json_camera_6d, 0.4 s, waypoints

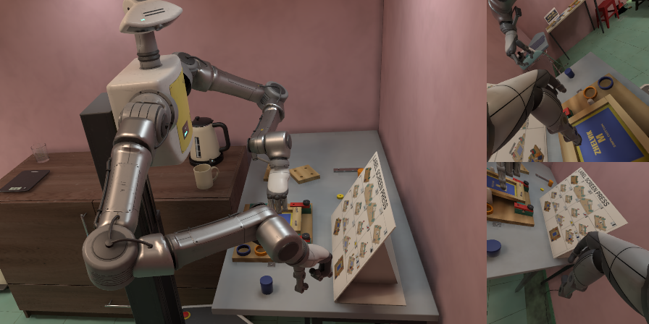R 170 304 1070, 11 89 45, 75 -37 54, 17, tips 16 27 122, 17 75 123, 7 47 80, -11 43 71. L 108 169 1407, 11 88 45, 14 -47 87, 68, tips 9 6 134, 16 -109 135, 7 -47 80, -11 -44 71. Base. Camera 922, -11 -89 -45
{"right": {"position": [0.170, 0.304, 1.070], "rotation": [-0.647, -0.280, 0.709, 0.755, -0.366, 0.544], "gripper": 0.017, "thumb": [0.016, 0.027, 0.122], "index": [0.017, 0.075, 0.123], "middle": [0.007, 0.047, 0.080], "ring": [-0.011, 0.043, 0.071]}, "left": {"position": [0.108, 0.169, 1.407], "rotation": [-0.985, 0.033, 0.170, 0.136, -0.466, 0.874], "gripper": 0.068, "thumb": [0.009, 0.006, 0.134], "index": [0.016, -0.109, 0.135], "middle": [0.007, -0.047, 0.080], "ring": [-0.011, -0.044, 0.071]}, "base": [0.000, 0.000, 0.000]}

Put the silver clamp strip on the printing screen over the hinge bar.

{"right": {"position": [0.170, 0.303, 1.070], "rotation": [-0.647, -0.280, 0.709, 0.755, -0.366, 0.544], "gripper": 0.017, "thumb": [0.016, 0.028, 0.122], "index": [0.017, 0.075, 0.123], "middle": [0.007, 0.047, 0.080], "ring": [-0.011, 0.043, 0.071]}, "left": {"position": [0.111, 0.167, 1.411], "rotation": [-0.989, 0.046, 0.143, 0.105, -0.465, 0.879], "gripper": 0.070, "thumb": [0.009, 0.006, 0.134], "index": [0.017, -0.110, 0.135], "middle": [0.007, -0.047, 0.080], "ring": [-0.011, -0.044, 0.071]}, "base": [0.000, 0.000, 0.000]}
